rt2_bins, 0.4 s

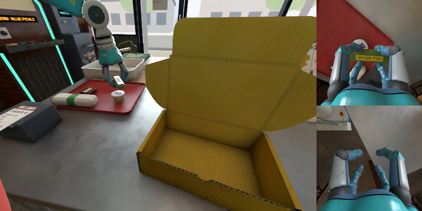R 352 -271 174, 20 9 -98, 71 -70 8, 46, tips 0 -30 123, 29 0 123, 0 29 123, -30 0 123. L 443 441 110, 13 -3 -99, 29 -96 7, 40, tips 0 26 123, 27 0 123, 0 -28 123, -29 0 123. Base. Head 34 34. Camera 150 50 302, 69 46 -56, 56 -83 0

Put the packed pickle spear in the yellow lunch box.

0 128 128 128 128 128 128 162 128 128 128 128 128 128 128 128 128 128 128 128 74 54 138 122 120 41 204 128 128 128 128 128 128 128 128 128 128 128 128 128 128 128 128 128
